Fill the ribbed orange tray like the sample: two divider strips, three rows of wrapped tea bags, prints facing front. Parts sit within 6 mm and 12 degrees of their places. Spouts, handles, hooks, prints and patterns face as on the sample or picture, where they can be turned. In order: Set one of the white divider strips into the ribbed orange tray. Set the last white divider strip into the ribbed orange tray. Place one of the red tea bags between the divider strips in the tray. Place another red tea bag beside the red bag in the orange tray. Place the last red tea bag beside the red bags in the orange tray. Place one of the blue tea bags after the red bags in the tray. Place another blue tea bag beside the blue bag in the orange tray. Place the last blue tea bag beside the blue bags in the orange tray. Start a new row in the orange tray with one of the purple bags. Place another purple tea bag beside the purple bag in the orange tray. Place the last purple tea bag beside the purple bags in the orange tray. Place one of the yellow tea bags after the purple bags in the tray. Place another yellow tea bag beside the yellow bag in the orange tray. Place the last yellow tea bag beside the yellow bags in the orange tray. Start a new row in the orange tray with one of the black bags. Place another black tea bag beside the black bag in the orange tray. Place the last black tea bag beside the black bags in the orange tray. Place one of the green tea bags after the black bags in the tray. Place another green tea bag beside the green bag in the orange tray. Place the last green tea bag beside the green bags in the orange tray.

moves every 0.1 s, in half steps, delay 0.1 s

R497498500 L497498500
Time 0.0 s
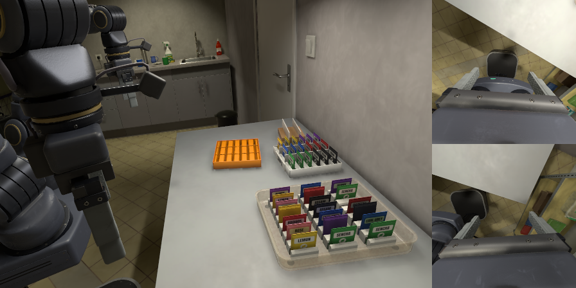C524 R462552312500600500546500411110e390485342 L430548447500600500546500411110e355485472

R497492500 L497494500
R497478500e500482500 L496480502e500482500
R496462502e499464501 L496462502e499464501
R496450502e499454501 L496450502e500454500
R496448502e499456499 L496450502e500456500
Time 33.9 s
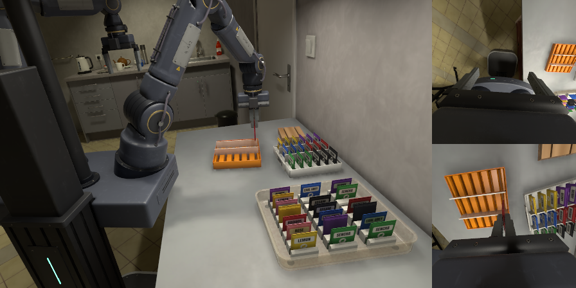C524 R528593485500600500599500490004e494481438 L410533511500600500599500486110e346470465

hold
hold
hold
hold
R499514499
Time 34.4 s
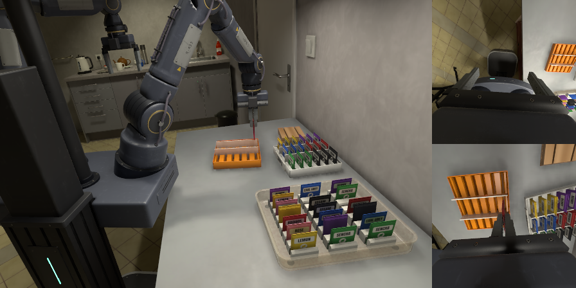C524 R528593486500600500600500491004e494481438 L410533511500600500599500486110e346470465

R499530499
R499538499
R499540499
R497542497
R499542499
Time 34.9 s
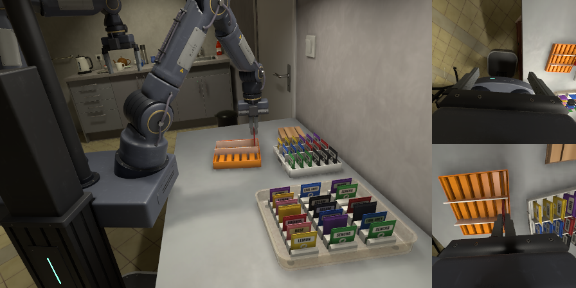C524 R528603486500600500600500491004e498485443 L410533511500600500599500486110e346470465

R499538499
R499532499
R499522499
R497514497
R499504499
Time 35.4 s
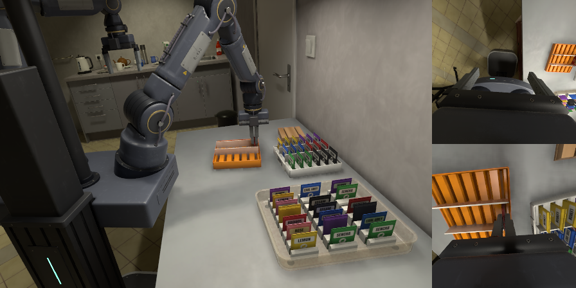C524 R528611486500600500600500491004e502489447 L410533511500600500599500486110e346470465

R499500499
hold
hold
R499498499500500500513
hold
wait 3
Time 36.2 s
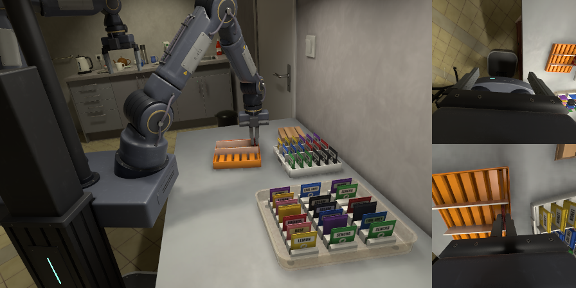C524 R528611486500600500600500491017e502490447 L410533511500600500599500486110e346470465

hold
R497480497
R498450496
R510440474500510500500
R529454437500524500500
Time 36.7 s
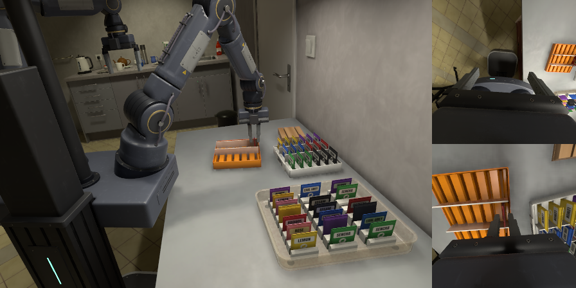C524 R529605485500600500599500490017e498485442 L410533511500600500599500486110e346470465

R542478411500534500500
R549492401500538500500
R548498402500538500500
R549500398500540500500
R546500401500540500500
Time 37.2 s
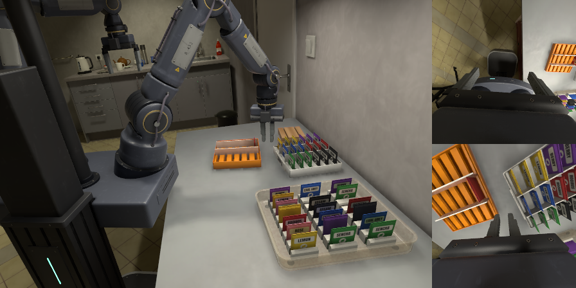C524 R541601461500600500591501458017e497483433 L410533511500600500599500486110e346470465

R548500402499538499500
R548500402499538499500
R548500399500538500500
R549500401500538500500
R549500401499540499500
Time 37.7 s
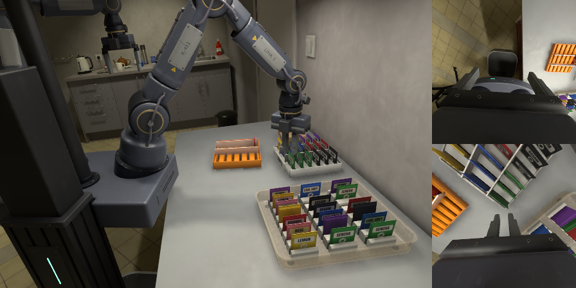C524 R554601434500600500570501429017e502486428 L410533511500600500599500486110e346470465

R549500401499540499500
R548500399500538500500
R548500402500538500500
R548500402500538500500
R549500401500538497500
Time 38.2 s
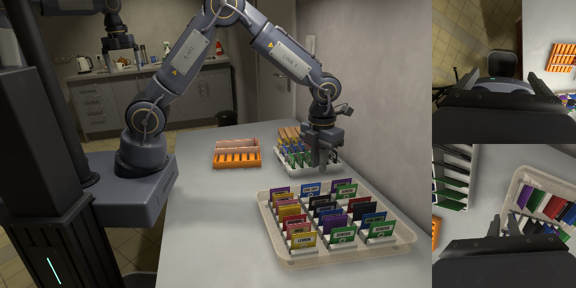C524 R567602408499600500540500408017e510494422 L410533511500600500599500486110e346470465

R549500401500538497500
R544500409499536499500
R534500428500528500500
R522500450500520500500
hold
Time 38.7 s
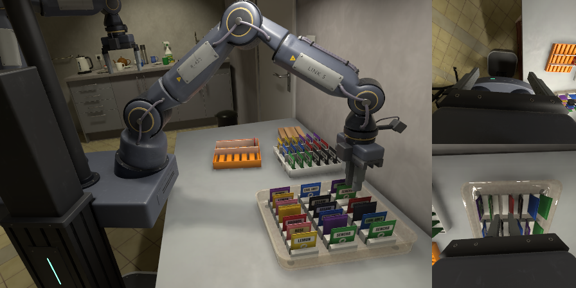C524 R579602385499600500510500400017e518505414 L410533511500600500599500486110e346470465

R500498494
hold
hold
R499522499
R499544499500500500497
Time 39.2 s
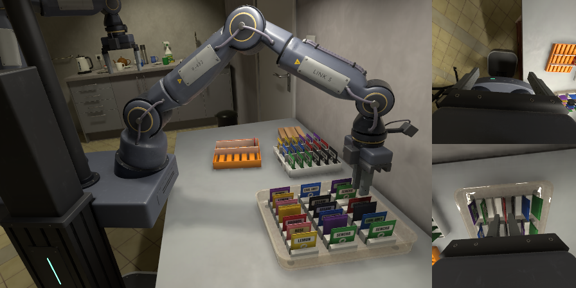C524 R579604383500600500508500400017e519506414 L410533511500600500599500486110e346470465

R499546499
R499530499
R497514500
R497504500
hold
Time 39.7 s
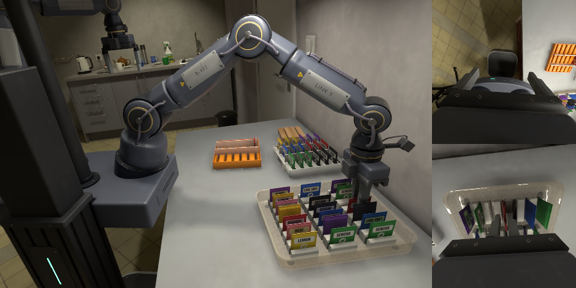C524 R579612383500600500508500400014e521510413 L410533511500600500599500486110e346470465

R499498499500500500497
hold
R497498500501500499497
hold
R499498499500500500497
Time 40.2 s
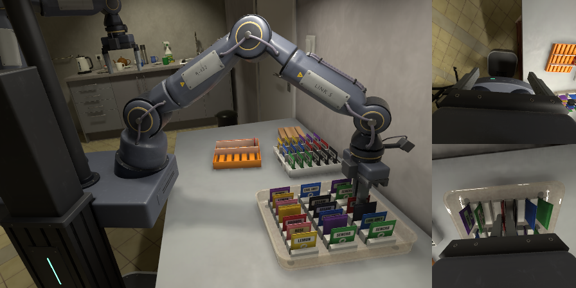C524 R579612383500600500508500400007e521510413 L410533511500600500599500486110e346470465

hold
hold
hold
R497466500
R497430500500500500507
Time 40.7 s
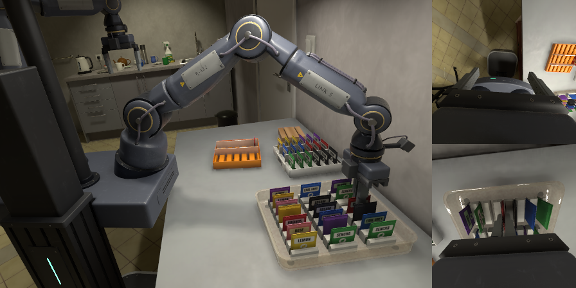C524 R579609383500600500508500400004e520509413 L410533511500600500599500486110e346470465

R495404506499504499500
R488404516500508500500
R473432541500520500500
R458466568500534500500
R453490579500540500500
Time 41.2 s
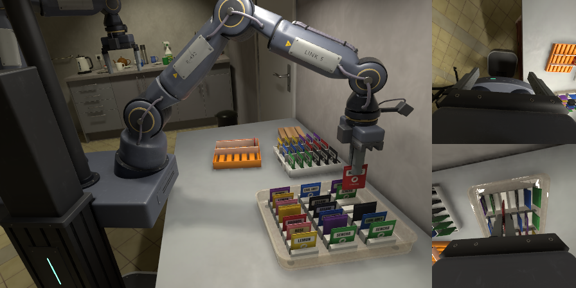C524 R574590392500600500493500400004e511495420 L410533511500600500599500486110e346470465

R452498581501540501500e463460528
R452500578501538501500
R450500580500538500500
R450500580500540500500
R450500580500540500500
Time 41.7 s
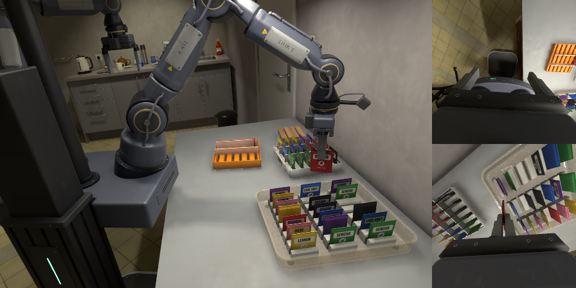C524 R562591414500600499458500409004e500485427 L410533511500600500599500486110e346470465

R452500578501540501500
R452500578501540501500
R450500580500540500500
R450500580500540500500
R452500578500540500500
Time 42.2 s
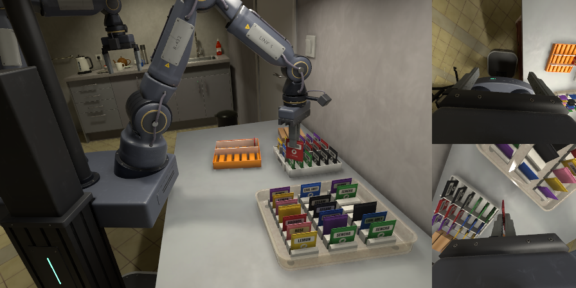C524 R550591436500600499428499431004e492479431 L410533511500600500599500486110e346470465

R452500581501540499500
R450500580503540500500
R452500578501542501500
R453500577500540500500
R450500580500540500500
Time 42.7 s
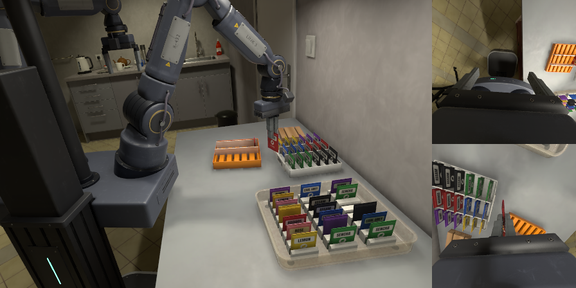C524 R538592457500600500408500461004e488477435 L410533511500600500599500486110e346470465

R449498581501540501500
R450498580503540500500
R452500578501540499500
R453500577500540500500
R460500566500534500500
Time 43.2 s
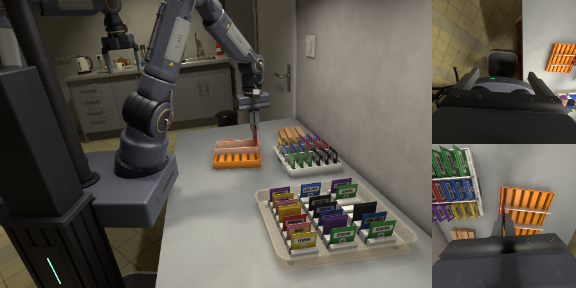C524 R525592479500600500400500497004e485477442 L410533511500600500599500486110e346470465

R468500549500526500500
R481498526501514501500
R493498507
R499498499501502499500
hold
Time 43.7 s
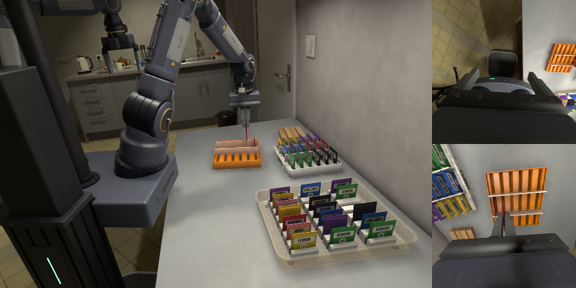C524 R521592486500600500400500510004e484477446 L410533511500600500599500486110e346470465

R499498499500500500500
hold
hold
R497514497e510506504
R497530497
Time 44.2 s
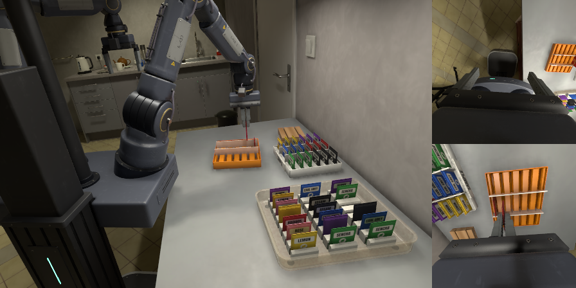C524 R521593486500600500400500509004e485478446 L410533511500600500599500486110e346470465

R500540497
R499540499
R497542497
R497542497
R499538499
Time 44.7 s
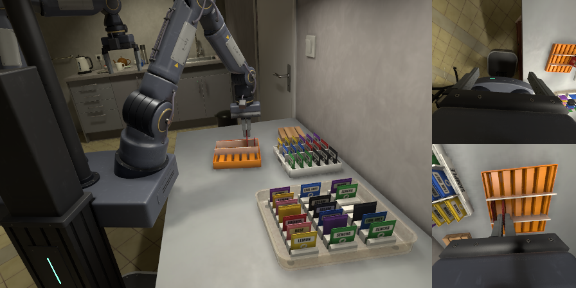C524 R521605486500600500400500510004e489483453 L410533511500600500599500486110e346470465

R499530499
R499522499
R497514497
R497506497
hold
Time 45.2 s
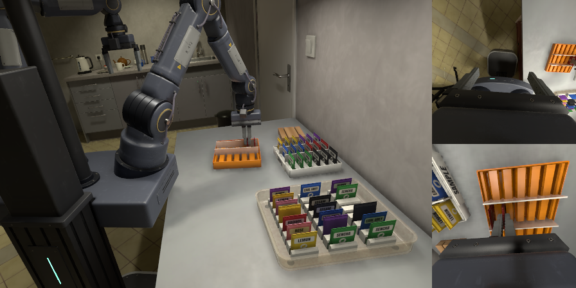C524 R521611486500600500400500509004e491486457 L410533511500600500599500486110e346470465

R499498499
hold
R499498499500500500513
hold
hold
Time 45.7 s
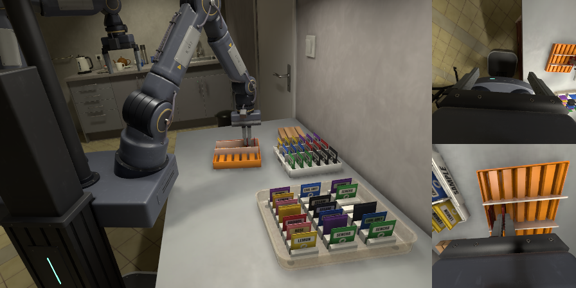C524 R521611486500600500400500509004e491486457 L410533511500600500599500486110e346470465

hold
hold
hold
R499494499
R499468499
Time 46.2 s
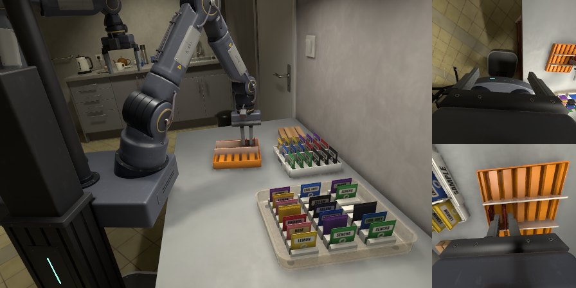C524 R521611486500600500400500509017e491486457 L410533511500600500599500486110e346470465

R500444492501496499500
R502446463501484499500
R506464432500472500500
R510482416499464501500
R511496415500464500500
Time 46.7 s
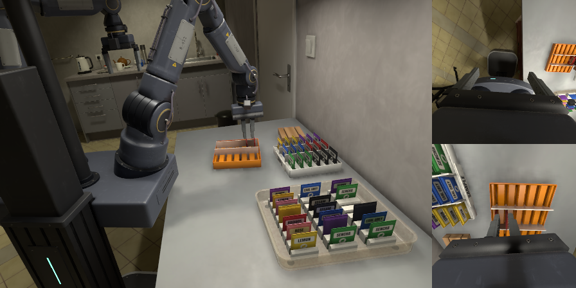C524 R523600474500600500400500491017e488479443 L410533511500600500599500486110e346470465

R510500416500464500500
R510500416500462500500
R510500413499462499500
R510500413499462499500
R511498415500462500500
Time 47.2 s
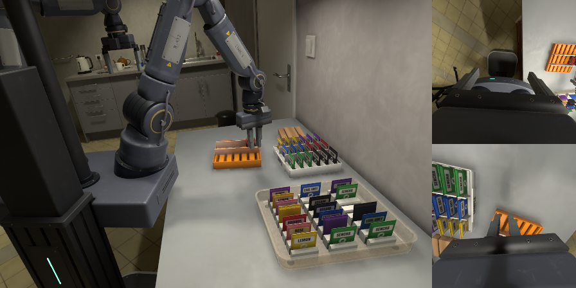C524 R526601451500600500409500458017e487476433 L410533511500600500599500486110e346470465

R510500416500464500500
R511500415500464500500
R508500415499462499500
R510500413499462499500
R511500415500462500500
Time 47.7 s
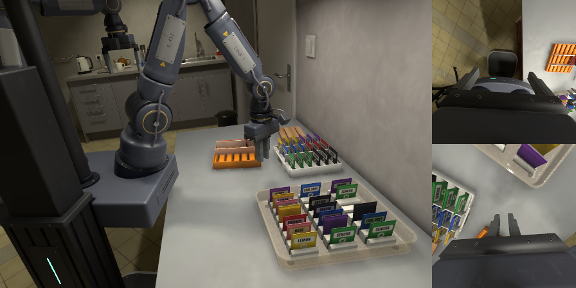C524 R529601429500600500428500430017e487476427 L410533511500600500599500486110e346470465

R511500415500462500500
R510500413500462500500
R508500415499462499500
R510500413499460499500
R510500416499462501500
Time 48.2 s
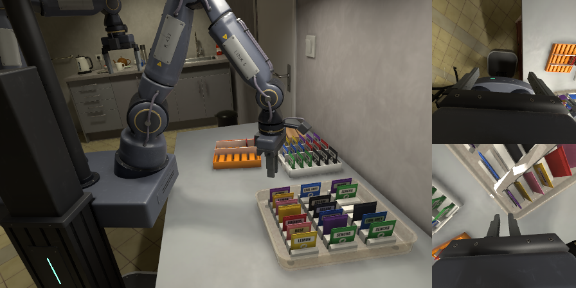C524 R532602406500600500456501410017e491478423 L410533511500600500599500486110e346470465

R510500413499462501500
R510500413500462500500
R510498413499460499500
R510500416499462499500
R510500419500464500500
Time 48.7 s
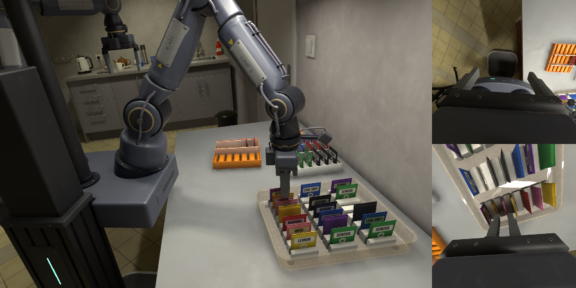C524 R535602383500600500490500400017e498483417 L410533511500600500599500486110e346470465

R508500430500470500500
R505500447500476500500e510514471
R502498472499486499500
R500498489
hold
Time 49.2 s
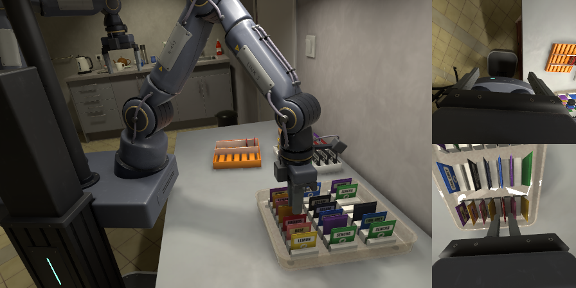C524 R536602372500600500508500400017e500486412 L410533511500600500599500486110e346470465

hold
R497522500
R497544500500502500497
R497546503
R499532504
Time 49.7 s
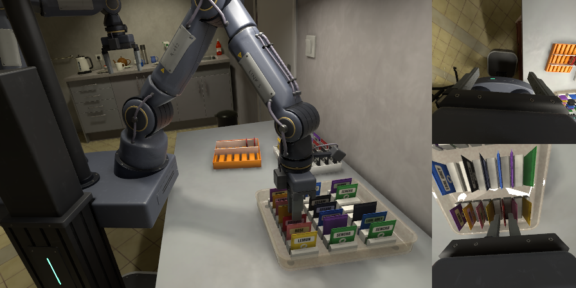C524 R536609372500600500507500400016e504490410 L410533511500600500599500486110e346470465

R497514503
hold
hold
R497498500500500500497
hold
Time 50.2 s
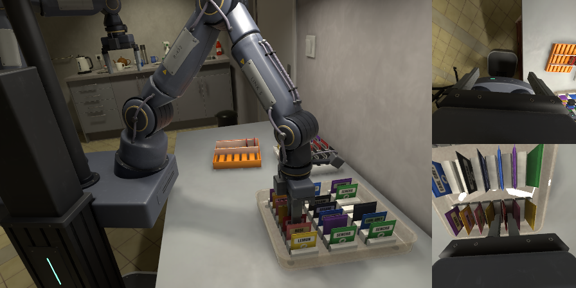C524 R536611373500600500507500400011e505491409 L410533511500600500599500486110e346470465

R499498499500500500497
hold
R499500499501500499497
hold
hold
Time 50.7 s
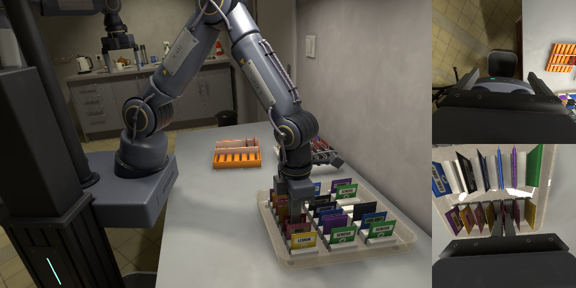C524 R536611372500600500507500400004e505491409 L410533511500600500599500486110e346470465

hold
hold
R499500501500500500507
hold
hold
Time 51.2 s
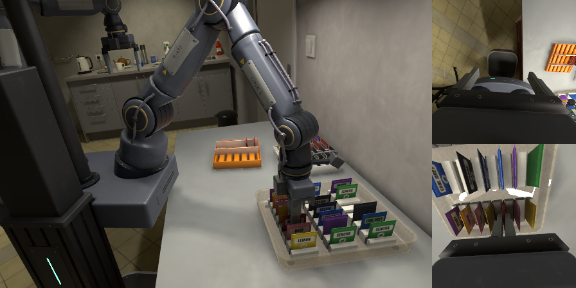C524 R536611373500600500507500400004e505491409 L410533511500600500599500486110e346470465

hold
hold
hold
R499466499
R499430499
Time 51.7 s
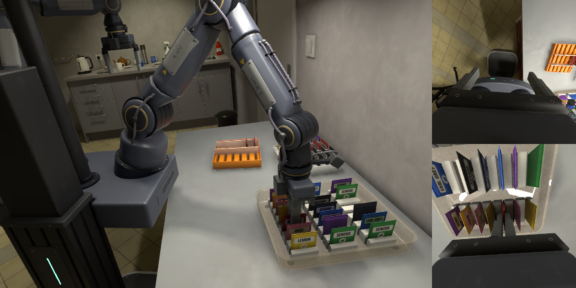C524 R536609373500600500507500400004e504489410 L410533511500600500599500486110e346470465

R496406504500502500500
R494404519500508500500
R489430547500520500500
R483468574501532501500
R480490588501538501500
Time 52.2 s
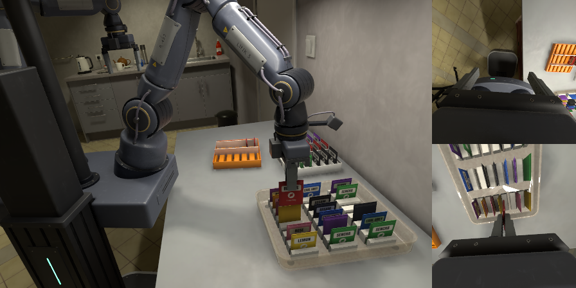C524 R534590382500600500493500400004e490478418 L410533511500600500599500486110e346470465

R480498588500540500500
R480500588500540500500
R479500590500540500500
R478500591500540500500
R478500588503540500500
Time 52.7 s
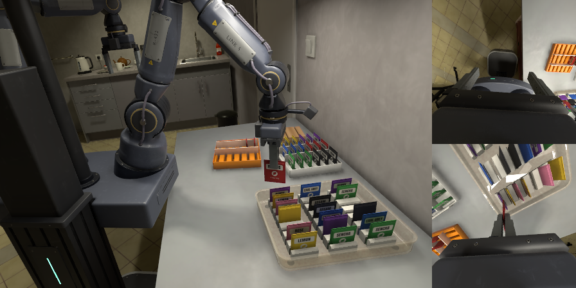C524 R530590406500600499458499409004e480473421 L410533511500600500599500486110e346470465

R479502590503542500500
R480502588500542500500
R480500588500540500500
R479500587501540499500
R478500588501542499500
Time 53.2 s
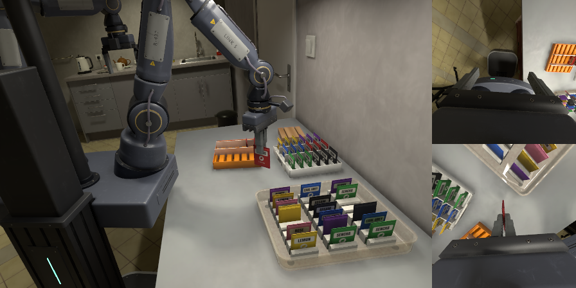C524 R525591431500600499428500431004e476471421 L410533511500600500599500486110e346470465

R480500588501540501500
R479500587501540501500
R480500588500542500500
R480500588501540499500
R480500588501540499500
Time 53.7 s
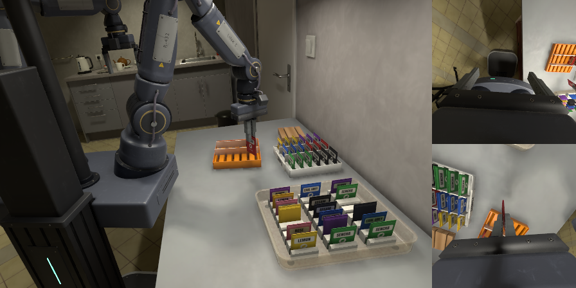C524 R520591455500600499408500461004e480473423 L410533511500600500599500486110e346470465

R479500587501540501500
R479500587501542501500
R480500588501540499500
R480500586501538499500e531518534
R483500574501534499500
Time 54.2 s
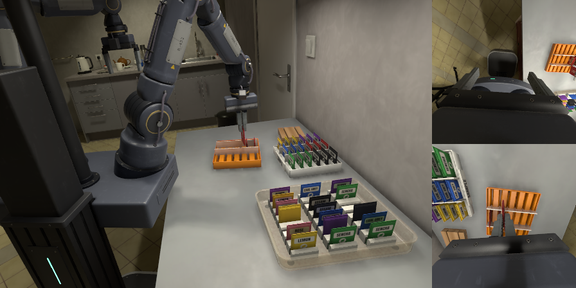C524 R515592479500600500400500497004e488477431 L410533511500600500599500486110e346470465

R486500553500528500500
R491498530500516500500
R495498509
hold
hold
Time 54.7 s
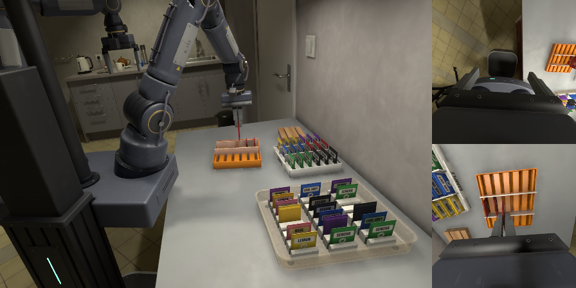C524 R514592487500600499400500510004e491479435 L410533511500600500599500486110e346470465

R499498499
hold
R499506499
R499522499
R499534499
R499540499
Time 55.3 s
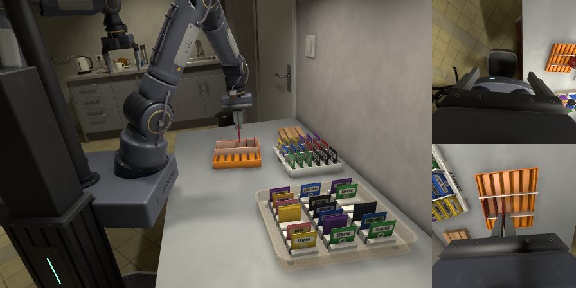C524 R514596487500600499400500510004e493480438 L410533511500600500599500486110e346470465

R499540499
R497544497
R497542497
R499536499
R499526499
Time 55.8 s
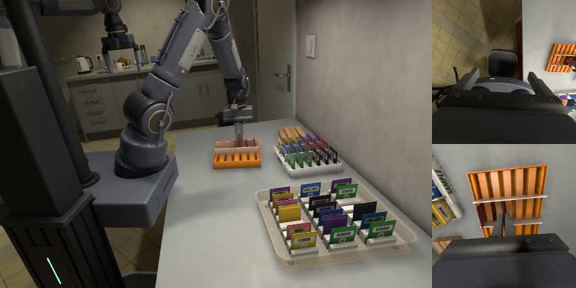C524 R514608487500600499400500510004e498485444 L410533511500600500599500486110e346470465

R499518499
R497510497
hold
R499498499
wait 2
R499498499500500500513
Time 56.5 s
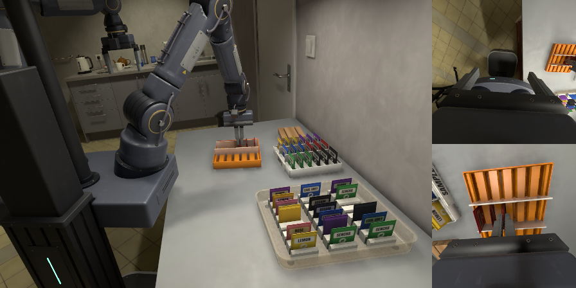C524 R514611487500600499400500510004e499487446 L410533511500600500599500486110e346470465

hold
hold
hold
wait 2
R497482497
R498454496
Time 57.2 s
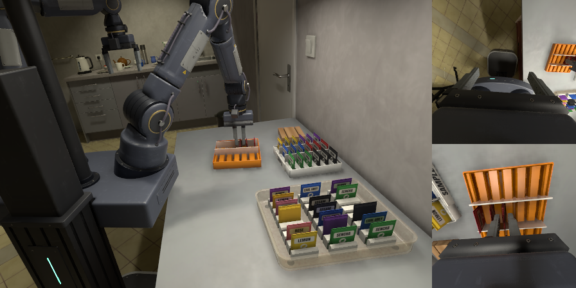C524 R514610487500600499400500510017e498486445 L410533511500600500599500486110e346470465

R505442483501490499500
R518454460503476500500
R526476443500466500500
R530490435499464501500
R530498438500464500500
